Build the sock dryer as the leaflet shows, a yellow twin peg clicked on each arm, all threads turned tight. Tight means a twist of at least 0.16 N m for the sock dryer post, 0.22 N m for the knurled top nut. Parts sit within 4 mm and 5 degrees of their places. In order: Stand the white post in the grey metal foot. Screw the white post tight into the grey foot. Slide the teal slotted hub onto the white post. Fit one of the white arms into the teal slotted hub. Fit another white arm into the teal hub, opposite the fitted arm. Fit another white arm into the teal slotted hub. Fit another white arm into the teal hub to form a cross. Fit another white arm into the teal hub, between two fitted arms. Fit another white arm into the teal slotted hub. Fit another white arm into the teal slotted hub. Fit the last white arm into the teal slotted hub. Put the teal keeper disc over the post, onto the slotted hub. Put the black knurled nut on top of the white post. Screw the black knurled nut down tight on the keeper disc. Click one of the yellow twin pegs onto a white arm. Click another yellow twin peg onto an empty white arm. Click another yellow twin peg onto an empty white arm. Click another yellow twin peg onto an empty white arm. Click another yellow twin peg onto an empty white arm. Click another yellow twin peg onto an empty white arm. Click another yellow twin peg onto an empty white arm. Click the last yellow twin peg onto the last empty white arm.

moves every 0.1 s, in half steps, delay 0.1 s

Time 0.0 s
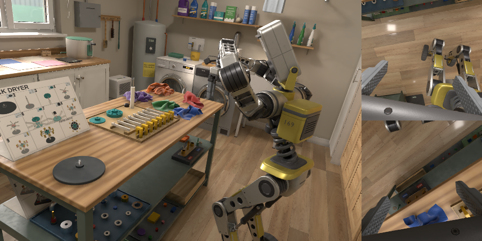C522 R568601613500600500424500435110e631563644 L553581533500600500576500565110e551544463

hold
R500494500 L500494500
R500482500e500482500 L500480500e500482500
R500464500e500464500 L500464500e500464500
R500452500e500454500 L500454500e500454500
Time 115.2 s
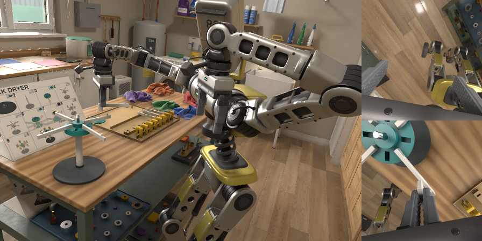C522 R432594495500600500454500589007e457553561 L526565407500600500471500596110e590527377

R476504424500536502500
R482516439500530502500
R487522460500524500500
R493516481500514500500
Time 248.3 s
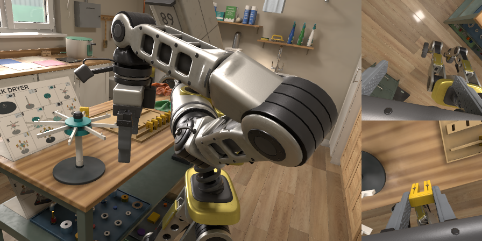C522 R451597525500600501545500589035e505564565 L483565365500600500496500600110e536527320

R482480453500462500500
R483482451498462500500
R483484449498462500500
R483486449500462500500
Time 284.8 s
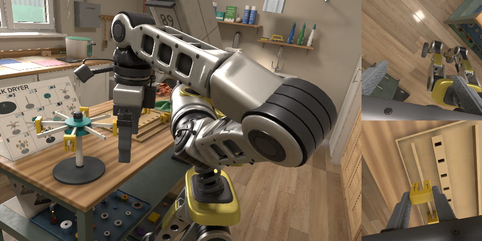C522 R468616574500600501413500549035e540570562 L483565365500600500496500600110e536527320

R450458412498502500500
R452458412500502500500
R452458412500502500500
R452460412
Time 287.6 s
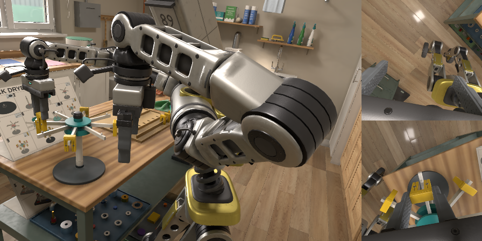C522 R396592448500600500419500558035e443549501 L483565365500600500496500600110e536527320

hold
hold
R502522502
R502544500
R502552500
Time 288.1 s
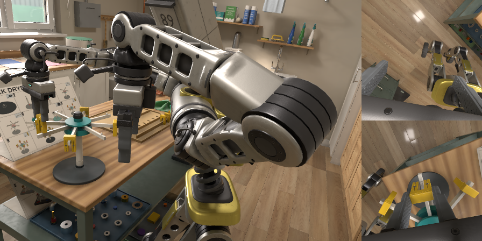C522 R396596448500600500419500558035e443552502 L483565365500600500496500600110e536527320

R500546500
R500534500
R500526500
R500520500
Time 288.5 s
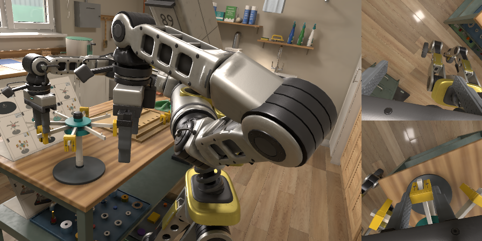C522 R396604448500600500419500558035e442555503 L483565365500600500496500600110e536527320

R500528500
hold
hold
hold
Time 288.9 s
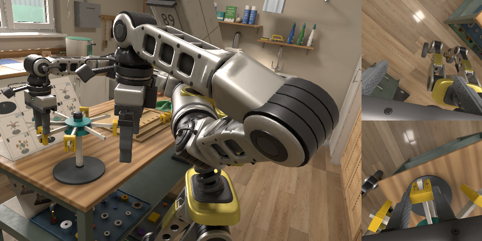C522 R396604448499600499419499558035e442555504 L483565365500600500496500600110e536527320

R500510502
R500494502
R502494502
R502498502
R502506500
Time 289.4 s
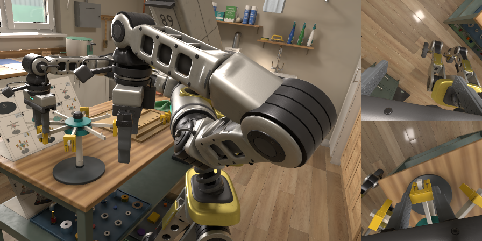C522 R396604448500600500419500558035e442555503 L482565365500600500496500600110e536527320

R500512500
R500516500
R500522500
R500526502
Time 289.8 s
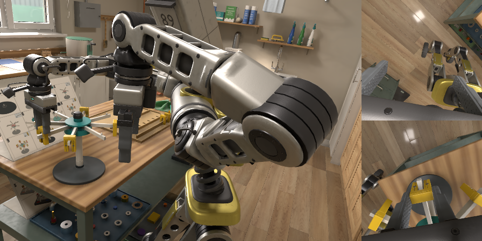C522 R397604448500600500419500558035e442555504 L483565365500600500496500600110e536527320

R500528502
hold
hold
R500510502
R500494502
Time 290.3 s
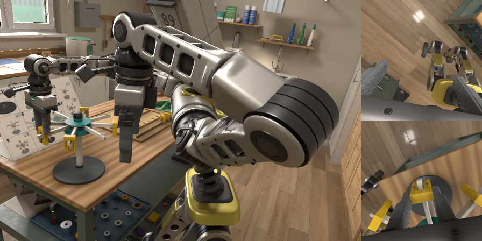C522 R397604448499600499419500558035e442555504 L483565365500600500496500600110e536527320

R498494500
R499498496
R501506496
R500514500
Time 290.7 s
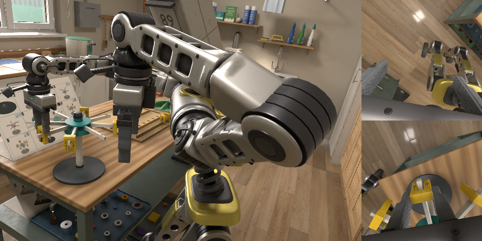C522 R396604448500600500419500558035e442555503 L483565365500600500496500600110e536527320

R500518502
R500518502
R500520502
R500522502
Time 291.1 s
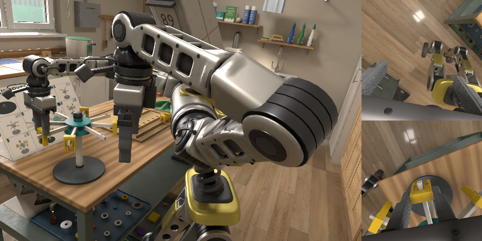C522 R396605447500600500419500558035e442556503 L483565365500600500496500600110e536527320

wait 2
R500518502
R500520502
R500522502
hold
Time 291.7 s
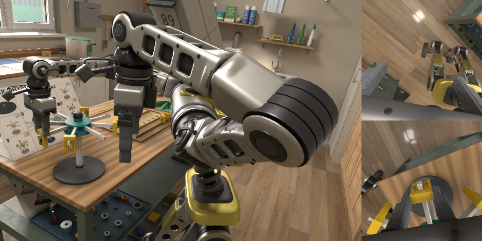C522 R396606447499600500419500558035e442556503 L483565365500600500496500600110e536527320

hold
R500506502
R500492502
R500486502
R500484500
hold
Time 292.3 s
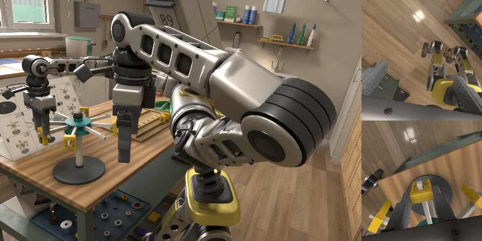C522 R396604448500600500419500558035e442556503 L482565365500600500496500600110e536527320

hold
hold
R500504498
R500508498500500502513
R498508500
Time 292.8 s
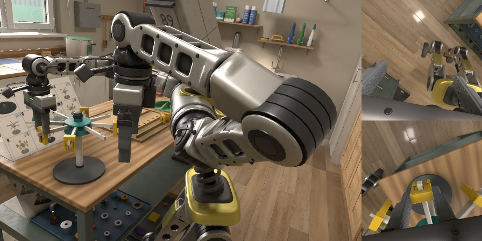C522 R396605448500600500419500558035e442556503 L483565365500600500496500600110e536527320

hold
hold
hold
hold
R502476500
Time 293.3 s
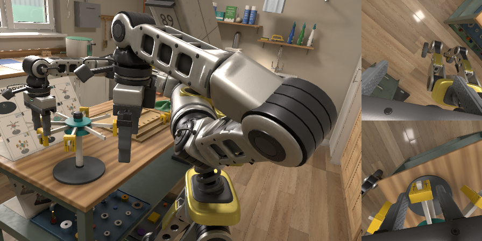C522 R396605448500600500419499558048e442556503 L483565365500600500496500600110e536527320

R502450502500500500504
R508426515500498500500
R520422533
R536444562e523468566
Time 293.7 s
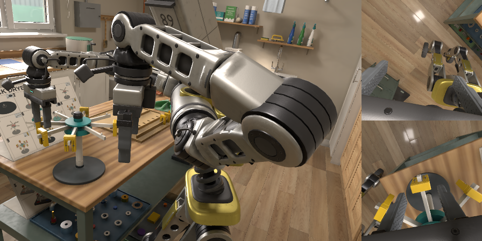C522 R397593450499600500418499558052e444549506 L482565365500600500496500600110e536527320

R547476583500498498500
R551498596
R553510596500498498500
R555516597500498500500
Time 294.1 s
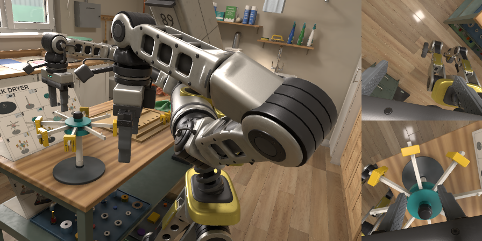C522 R407589468500600500418500557052e452549526 L482565365500600500496500600110e536527320

R555520597500498500500
R553524594500498498500
R552526594500498498500
R552528594500498498500
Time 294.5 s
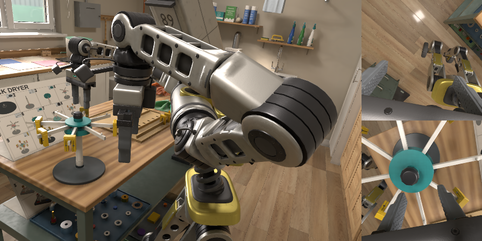C522 R419593488499600500417500555052e465554545 L483565365500600500496500600110e536527320

R553530594500498498500
R552530592500498498500
R552530592500498500500
R552530592500498500500
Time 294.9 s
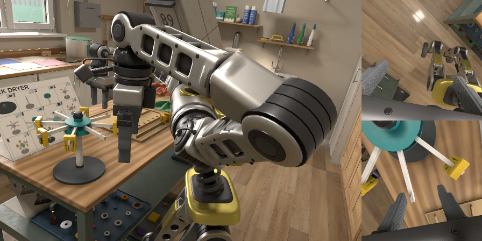C522 R430599508500600500416500554052e484560559 L483565365500600500496500600110e536527320

R552530592
R552530592502498498500
R552530592
R552530592500498500500
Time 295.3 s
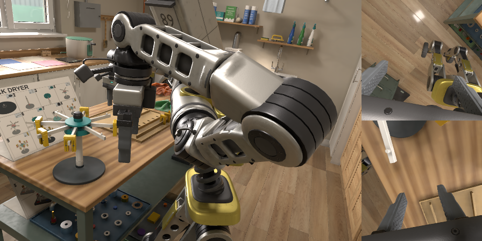C522 R440605526500600500415500553052e500565564 L483565365500600500496500600110e536527320

R552530592500498500500e591522503
R552530592e583522497
R550530592500498498500e578524493
R550530592500496500500
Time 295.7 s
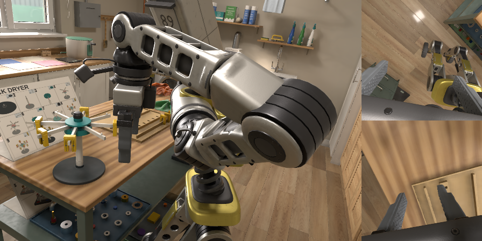C522 R452612546500600500415500552052e520570566 L483565365500600500496500600110e536527320

R550530592
R552530592
R552530592502498500500
R552530592
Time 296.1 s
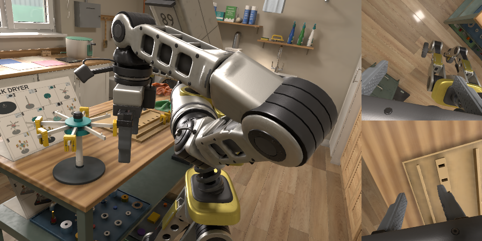C522 R464619568500600499414500550052e537573562 L483565365500600500496500600110e536527320

R552530592e528510490
R552530592500498498500e519510493
R550530592e515504494
R552530592502498500500e511500495
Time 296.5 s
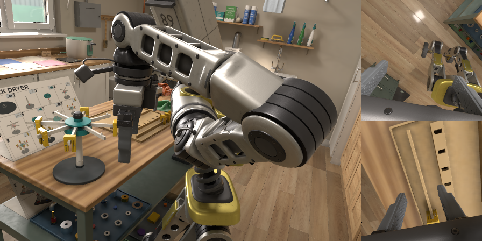C522 R476626588500600499413501549052e542574560 L483565365500600500496500600110e536527320

R552530592502498500500e502502498
R550532590502498500500e492504503
R545536583502498500500
R534536563502498500500
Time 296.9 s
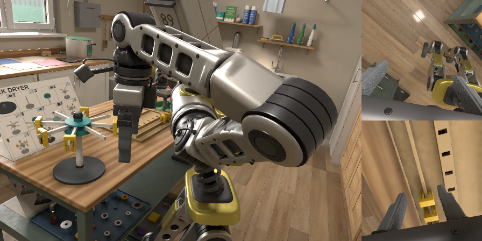C522 R486632605500600499412500548052e542575560 L483565365500600500496500600110e536527320

R521532539
R507518519
R501506506
hold
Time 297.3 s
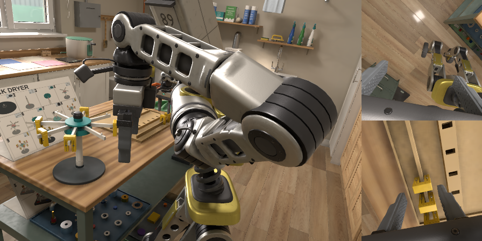C522 R491638615500600500412500547052e539575562 L483565365500600500496500600110e536527320

hold
hold
R498522500
R498544500
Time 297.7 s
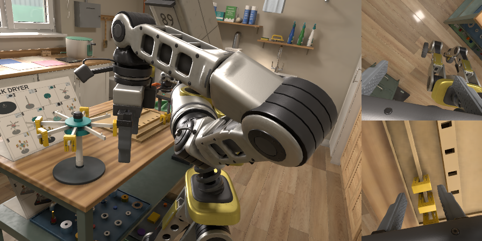C522 R491638615500600500412500547052e538575562 L483565365500600500496500600110e536527320

R500548500
R500538500e494512501
R500522500
hold
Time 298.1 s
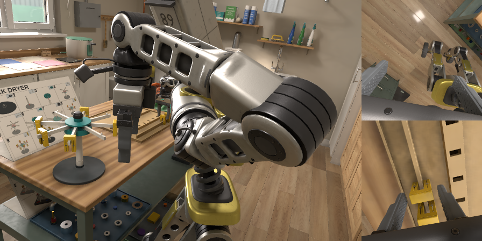C522 R491647615500600500412500547052e537576562 L483565365500600500496500600110e536527320

hold
hold
R500500500500500500460
R500500500500498500460
R500500500500498500462
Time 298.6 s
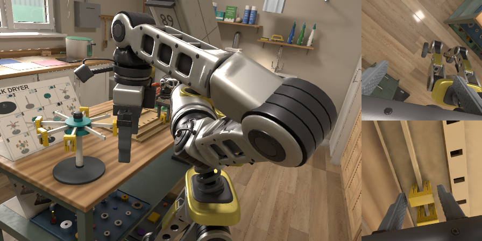C522 R491648615500600500412500547038e537577562 L483565365500600500496500600110e536527320

hold
hold
hold
R500476500
R498448498
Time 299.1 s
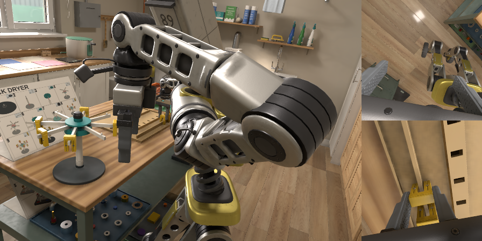C522 R491648615500600500411500546035e537577562 L483565365500600500496500600110e536527320

R494424485500502500500
R486416470e519488497
R474426444498502500500e521496493
R461444420498504500500e519500493
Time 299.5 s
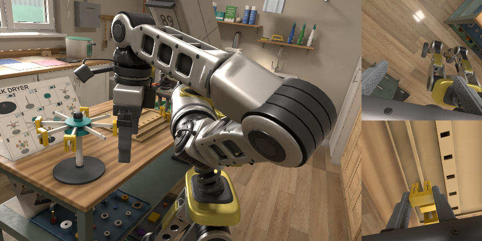C522 R488630609500600500412500548035e542574561 L483565365500600500496500600110e536527320

R454456407e515498494
R453462403498504500500e506502497
R453466403498504500500
R451466402498504500500
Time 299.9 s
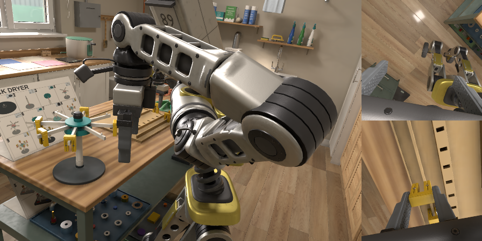C522 R479622591500600501413500550035e544574560 L483565365500600500496500600110e536527320

R451466400
R451466400498504500500e468500512
R453466401e462504513
R451466400498502500500
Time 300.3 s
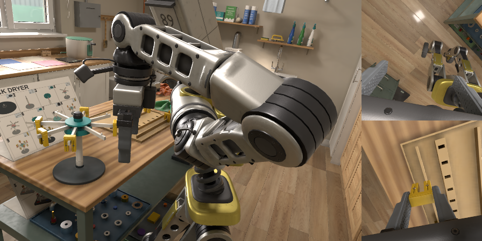C522 R469614570500600500415500552035e540573561 L483565365500600500496500600110e536527320

R451466402500504500500
R453466403
R453466403498502500500
R453466403498504500500
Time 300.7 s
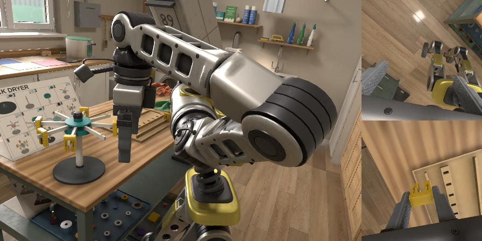C522 R457606546500600501416500554035e524570565 L483565365500600500496500600110e536527320

R453466403
R453466403500504500500
R453468405
R453468405498504502500
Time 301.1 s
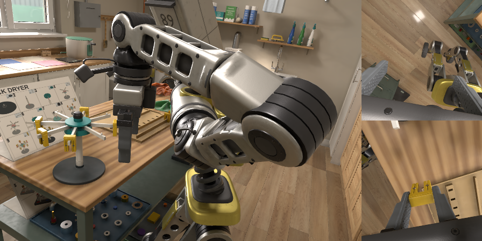C522 R448599528501600501417500556035e509566566 L483565365500600500496500600110e536527320

R453470403498504502500e401470472
R454474407e406464465
R464482424500502500500
R475490446
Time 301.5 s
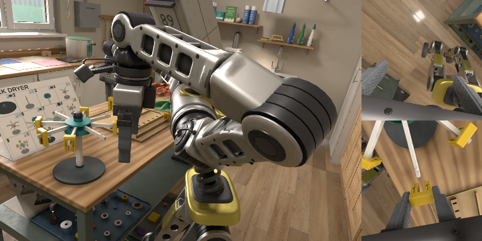C522 R438593506500600501419500558035e483558558 L482565365500600500496500600110e536527320

R485498474
R495500491
hold
hold
R499524504
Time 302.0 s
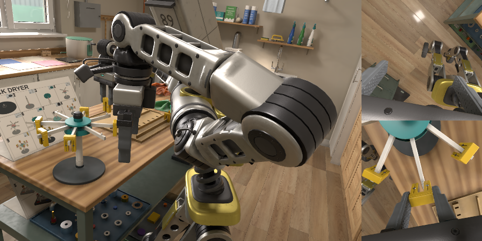C522 R436593502500600500419500558035e480558556 L483565365500600500496500600110e536527320

R499548506500498500500
R499556504
R500552502
R500540500
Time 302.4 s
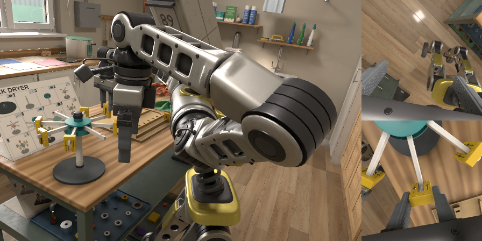C522 R436602503500600500418500558035e481561558 L483565365500600500496500600110e536527320

R500528500
R500520500
R500520500
R500518500
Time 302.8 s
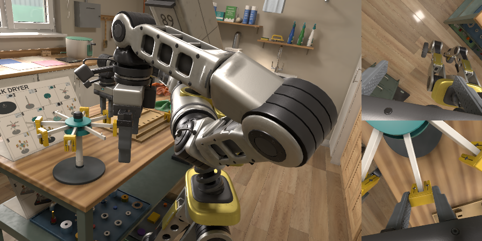C522 R436607503500600500418500558035e482563558 L483565365500600500496500600110e536527320

hold
hold
R500500500
R500492500
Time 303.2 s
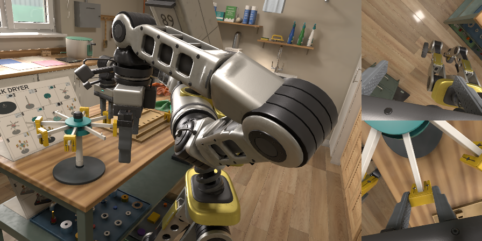C522 R436608503500600500418500558035e482563558 L483565365500600500496500600110e536527320

R500488500
R500488500
R502492502
R502496502
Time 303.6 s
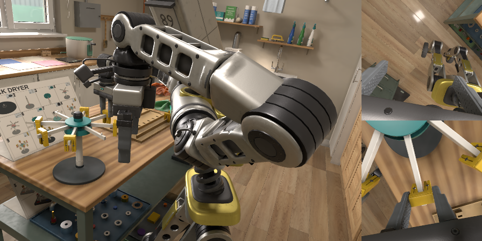C522 R435606503500600500418500558035e481562558 L482565365500600500496500600110e536527320

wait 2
R502504502
R502508502500500500513
R502508502
hold
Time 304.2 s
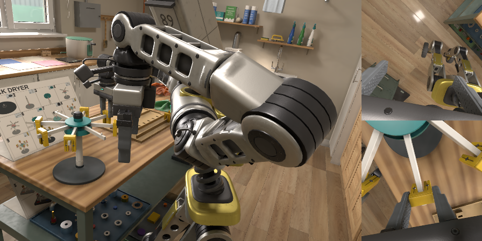C522 R436607503500600500418500558043e481563558 L483565365500600500496500600110e536527320

hold
hold
hold
R500476500
R501454504500500500504
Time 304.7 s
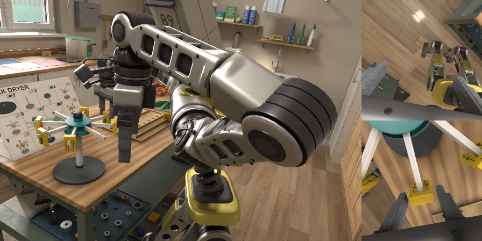C522 R436608503500600500418500558048e482563558 L483565365500600500496500600110e536527320

R514456530
R530472561500498500500
R541496582
R544516591500496500500
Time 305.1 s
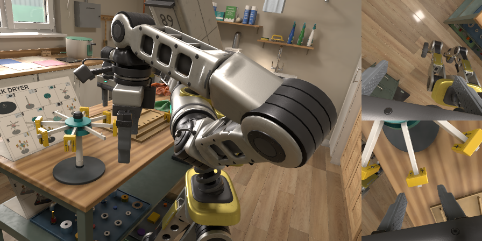C522 R440599512500600500418500557052e492563562 L483565365500600500496500600110e536527320

R546528593
R548528593
R548528593502498500500
R546530593502496498500e591518499
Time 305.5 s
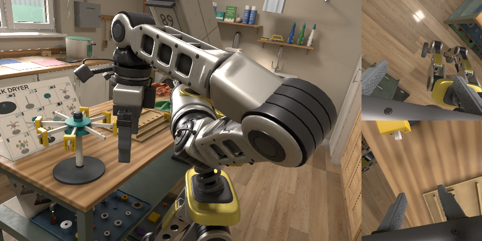C522 R450605532500600500417500555052e514567566 L483565365500600500496500600110e536527320

R545530595500496498500e584518493
R545528595e578516491
R548528593500498500500e573514486
R548530593502498500500e565514485
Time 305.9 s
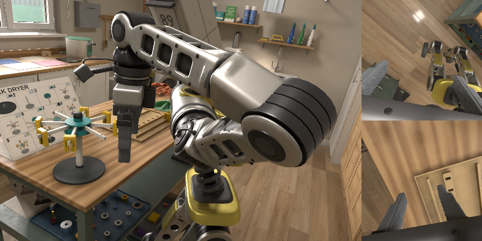C522 R459610550500600499416500554052e528570565 L483565365500600500496500600110e536527320

R544530593502496500500e553510485
R546530593
R546528593500498500500
R547530595502498500500
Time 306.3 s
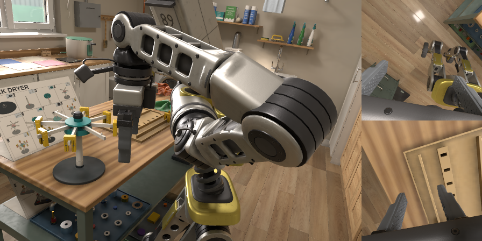C522 R469617570500600500414500552052e540572561 L483565365500600500496500600110e536527320

R545530595502496500500e521506491
R546530593e511506495
R544528593500498500500e502506498
R546528593500498500500
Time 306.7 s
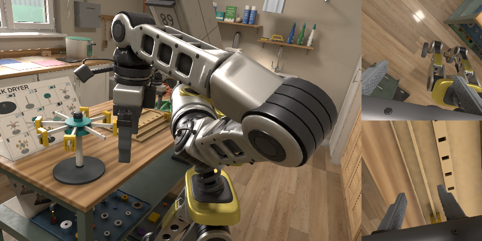C522 R480624593500600500413500550052e544573560 L483565365500600500496500600110e536527320

R544528593502496500500
R544532593
R542532593502496500500
R540536586e455504516
